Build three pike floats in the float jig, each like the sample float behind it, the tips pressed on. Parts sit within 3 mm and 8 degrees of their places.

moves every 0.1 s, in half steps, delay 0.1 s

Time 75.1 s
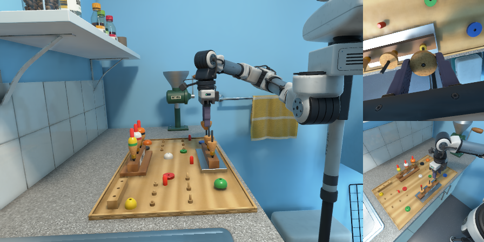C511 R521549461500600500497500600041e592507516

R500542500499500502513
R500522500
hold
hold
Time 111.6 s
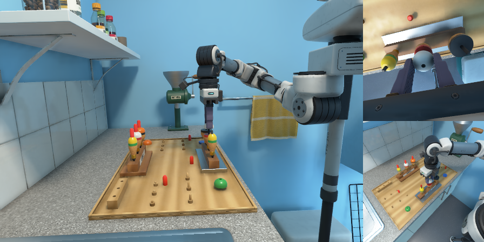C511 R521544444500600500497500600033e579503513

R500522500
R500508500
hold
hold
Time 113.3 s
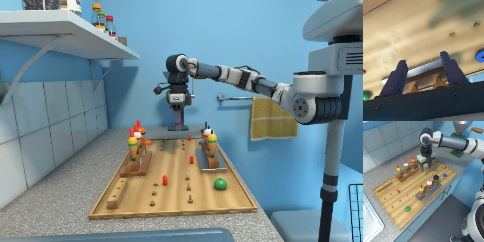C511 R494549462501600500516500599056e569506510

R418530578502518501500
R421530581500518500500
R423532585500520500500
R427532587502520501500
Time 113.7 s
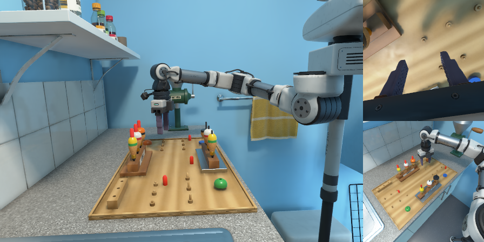C511 R475556480501600499531500595056e560511507

R430532590502520501500
R435530589500518503500
R447528578502516501500
R462520559502512501500
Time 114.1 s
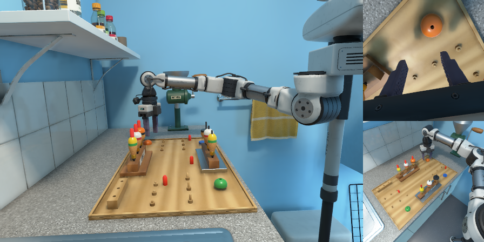C511 R462562498501600499544500590056e551514502

R478512534
hold
hold
hold
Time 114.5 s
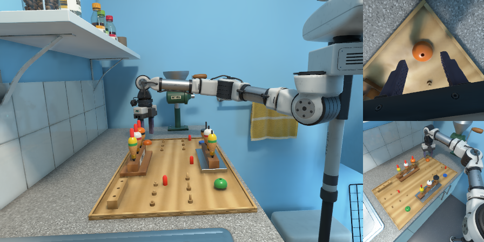C511 R458564504500600500547500588056e549515500

R498522499
R497544498
R498552499
R500540500
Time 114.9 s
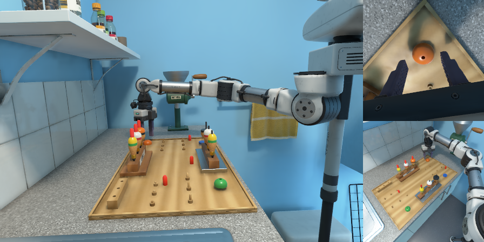C511 R458570503500600500547500588056e549518501

R500522500
hold
hold
R500500500500500500478
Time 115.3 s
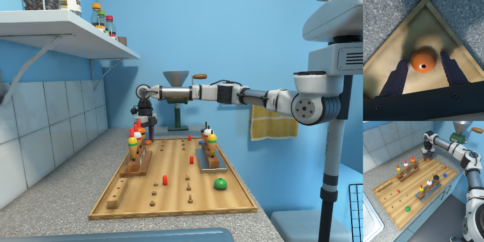C511 R458574503500600500547500588056e549520501

hold
hold
hold
hold
hold
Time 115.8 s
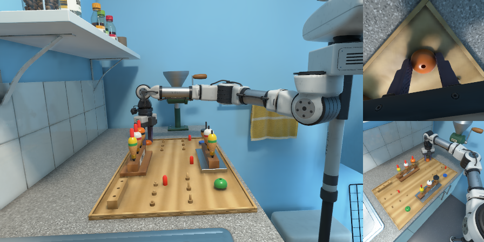C511 R458574503500600500547500588040e549520501

hold
R500498500500500500490
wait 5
R511472493500498500500
R525444481500494500500
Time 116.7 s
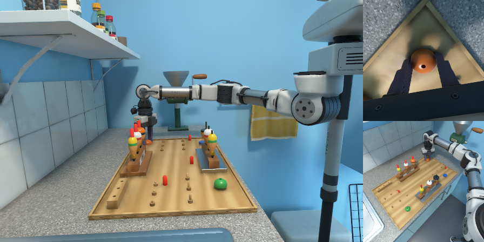C511 R458573503500600500547500588040e549520501

R551434464500488500500
R574442448500482500500
R587448438500478500500
R589450435498476499500
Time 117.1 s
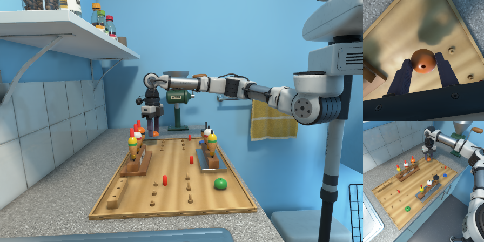C511 R469561495499600501538500592040e557514506

R589450435498476499500
R589450435498478499500
R589450435498478499500
R589450435498476499500
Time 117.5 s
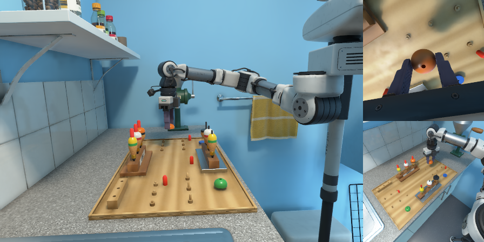C511 R487550482499600501523500597040e571508511

R588450437500476497500
R586452435500478497500
R584454439498478499500
R577460444498480499500
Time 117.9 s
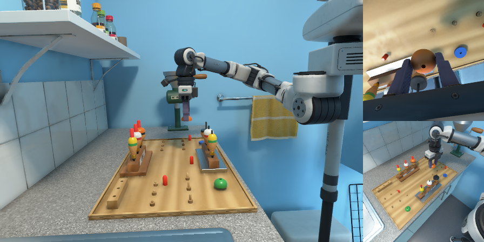C511 R507539467499600500505500600040e583502514

R556482458498486499500
R534506473500492497500
R515514487498496499500
R505506497500498500500
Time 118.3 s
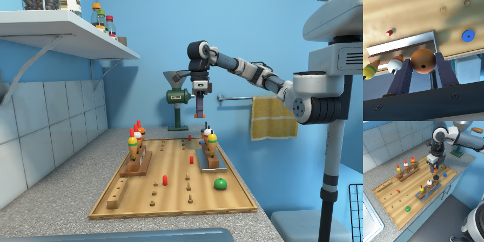C511 R515538461500600500498500600040e586502514

hold
hold
R516506502e520498503
R532512502
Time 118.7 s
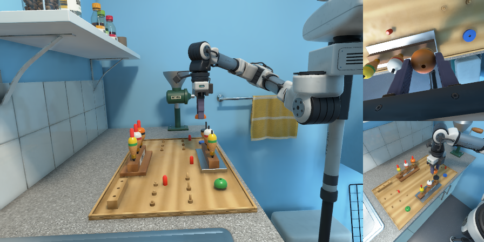C511 R516539461500600500497500600040e587502514

R530516501
R516518500
R504526501
R502530501
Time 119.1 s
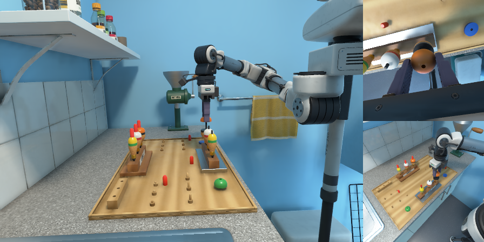C511 R521542461500600500497500600040e591504515

R503534500
R500534500500500500514
R500524500
R500510500
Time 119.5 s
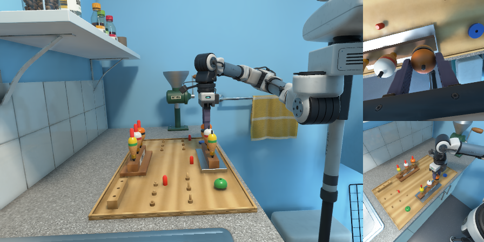C511 R521549461500600500497500600040e592507516

hold
hold
hold
hold
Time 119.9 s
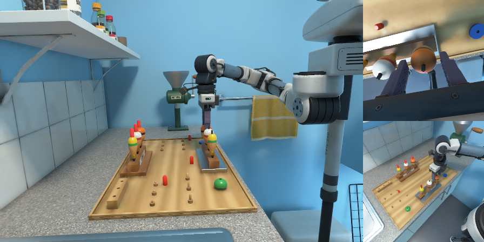C511 R521549461500600500497500600054e592508516

hold
R497470495
R493444487
R478444463
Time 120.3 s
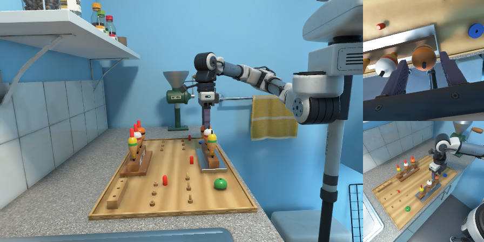C511 R520543460500600500497500600054e590505516

R466468440500500500473
R453502420
R449528412e409482467
R448542408e406488462
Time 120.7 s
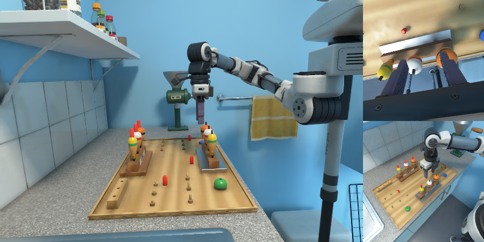C511 R512542445500600501497499600048e574499510

R448544408e406494457
R448546408e407502453
R446544410e408508448
R449544409e410510442
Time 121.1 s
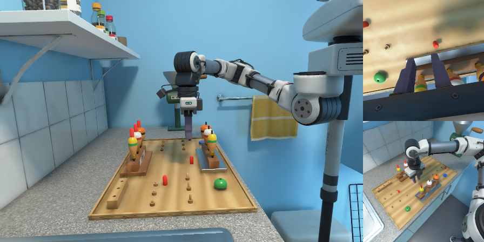C511 R501551427500600501497499600027e555499500

R448544408497500500500e414512438
R448546408
R449544412
R458538427
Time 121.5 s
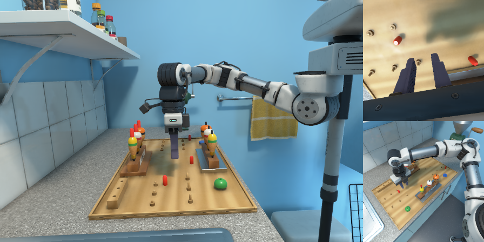C511 R492559410500600500497500600027e541501490

R468528444
R481516470
hold
hold
